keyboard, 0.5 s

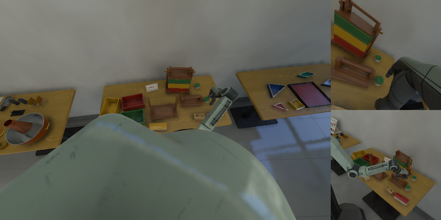R 367 749 492, 0 100 -1, 15 1 99, 49, tips 20 9 149, 20 103 150, 8 53 89, -13 48 79. Head 43 63. Camera 1685, 0 89 46, 100 0 0

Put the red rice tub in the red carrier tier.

> d65 f77 s43 q16 thumb 0 -2 0 index 0 2 0
